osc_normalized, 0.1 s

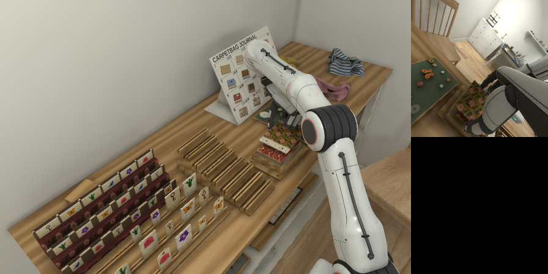R 480 -375 901, -4 11 -99, -99 -17 2, 72, tips 23 4 177, 21 130 178, 9 64 89, -14 61 79, -31 60 72. Base. Camera 92 474 1634, 52 -56 -65, -75 -66 -3

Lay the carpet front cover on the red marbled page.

[-0.002, 0.031, -0.016, 0.007, 0.001, -0.001, 0.16, 0.000, 0.000, 0.000, 0.000, 0.000, 0.000, 0.000, 0.000, 0.000, 0.000, 0.000, 0.000, 0.000, 0.000, 0.000, 0.000, 0.000, 0.000]
